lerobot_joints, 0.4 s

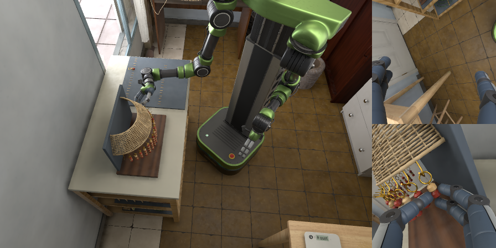R joints 41 5 83 102 -99 24, 576 -345 145, 92 38 -10, 30 -84 -45, 4, tips 0 -10 144, 12 15 147, -12 8 145. L joints 8 -34 134 0 -108 0, 300 252 22, 52 7 -85, -84 -11 -53, 126, tips 0 75 145, 12 -74 147, -12 -74 146. Torso joints 595. Base. Camera 974 427 1340, -36 -35 -86, -70 71 0
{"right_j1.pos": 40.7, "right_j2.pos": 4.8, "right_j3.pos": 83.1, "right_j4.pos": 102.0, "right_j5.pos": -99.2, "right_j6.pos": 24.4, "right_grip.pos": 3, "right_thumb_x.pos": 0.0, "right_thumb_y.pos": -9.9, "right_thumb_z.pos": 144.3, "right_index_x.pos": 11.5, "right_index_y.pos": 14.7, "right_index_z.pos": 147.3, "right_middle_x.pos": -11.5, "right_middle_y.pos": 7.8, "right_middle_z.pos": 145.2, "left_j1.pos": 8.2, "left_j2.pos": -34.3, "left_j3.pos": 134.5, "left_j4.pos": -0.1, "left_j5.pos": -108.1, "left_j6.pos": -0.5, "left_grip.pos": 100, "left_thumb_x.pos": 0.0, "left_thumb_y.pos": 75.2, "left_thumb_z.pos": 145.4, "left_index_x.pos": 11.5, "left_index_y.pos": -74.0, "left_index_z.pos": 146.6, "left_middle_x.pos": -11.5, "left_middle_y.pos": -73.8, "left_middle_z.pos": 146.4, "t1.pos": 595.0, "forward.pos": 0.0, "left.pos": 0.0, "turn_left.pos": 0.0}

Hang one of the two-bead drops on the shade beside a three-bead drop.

{"right_j1.pos": 41.2, "right_j2.pos": 4.6, "right_j3.pos": 83.4, "right_j4.pos": 102.1, "right_j5.pos": -99.6, "right_j6.pos": 24.5, "right_grip.pos": 2, "right_thumb_x.pos": 0.0, "right_thumb_y.pos": -8.9, "right_thumb_z.pos": 144.3, "right_index_x.pos": 11.5, "right_index_y.pos": 13.7, "right_index_z.pos": 147.3, "right_middle_x.pos": -11.5, "right_middle_y.pos": 7.9, "right_middle_z.pos": 145.1, "left_j1.pos": 8.2, "left_j2.pos": -34.4, "left_j3.pos": 134.5, "left_j4.pos": -0.1, "left_j5.pos": -108.1, "left_j6.pos": -0.5, "left_grip.pos": 100, "left_thumb_x.pos": 0.0, "left_thumb_y.pos": 75.2, "left_thumb_z.pos": 145.4, "left_index_x.pos": 11.5, "left_index_y.pos": -74.0, "left_index_z.pos": 146.6, "left_middle_x.pos": -11.5, "left_middle_y.pos": -73.8, "left_middle_z.pos": 146.4, "t1.pos": 595.0, "forward.pos": 0.1, "left.pos": 0.0, "turn_left.pos": 0.0}
